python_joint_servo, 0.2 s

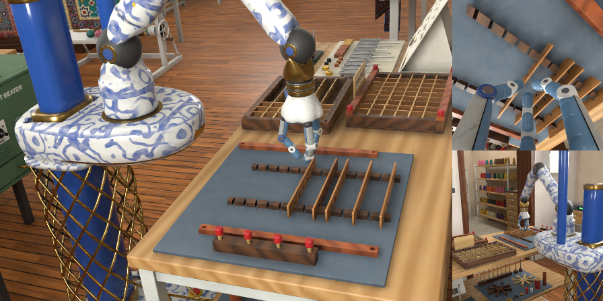R joints -1 38 -7 102 7 40 -15, 529 -40 84, 0 0 -100, 100 7 0, 16, tips 0 -15 146, 14 8 147, -14 8 147. Torso joints 579. Base. Camera 871 -1140 671, -39 81 -44, 92 38 -12
arm.servo_j([-0.013, 0.669, -0.127, 1.788, 0.123, 0.691, -0.255])
arm.gripper.move(0.016)
arm.move_thumb(0.000, -0.015, 0.146)
arm.move_index(0.014, 0.008, 0.147)
arm.move_middle(-0.014, 0.008, 0.147)
torso.move(0.579)
base.move(0.000, 0.000, 0.000)

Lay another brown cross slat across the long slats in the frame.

arm.servo_j([0.020, 0.718, -0.131, 1.761, 0.145, 0.665, -0.246])
arm.move_index(0.013, 0.008, 0.147)
arm.move_middle(-0.013, 0.008, 0.147)
